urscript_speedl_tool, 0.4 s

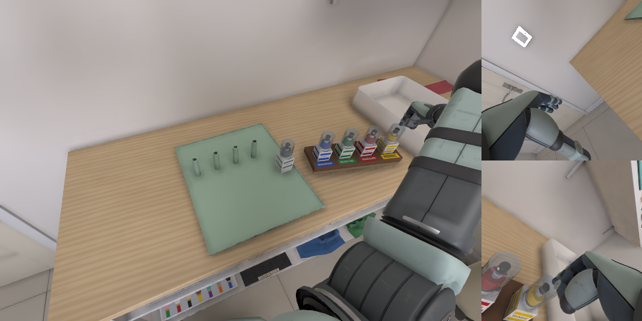R 507 450 551, -2 95 32, 22 -30 93, 0, tips 19 37 68, 14 41 105, 5 37 63, -8 33 56. L -495 396 83, 0 100 0, 54 0 -84, 81, tips 13 10 103, 18 -89 104, 3 -89 105, -11 -90 102. Base. Head -33 48. Camera 599, 0 75 66, 100 0 0

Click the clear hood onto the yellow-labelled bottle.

speedl(in_tool([-0.003, -0.006, 0.014, 0.00, 0.00, 0.00]), a=5) # right
rq_move(255) # right
set_thumb([0.000, 0.000, 0.000]) # right
set_index([0.000, 0.000, 0.000]) # right
set_middle([0.000, 0.000, 0.000]) # right
set_ring([0.000, 0.000, 0.000]) # right
speedl(in_tool([0.000, 0.000, 0.000, 0.00, 0.00, 0.00]), a=5) # left
rq_move(0) # left
set_thumb([0.000, 0.000, 0.000]) # left
set_index([0.000, 0.000, 0.000]) # left
set_middle([0.000, 0.000, 0.000]) # left
set_ring([0.000, 0.000, 0.000]) # left
set_base([0.000, 0.000, 0.000])
set_head([0.00, 0.00])
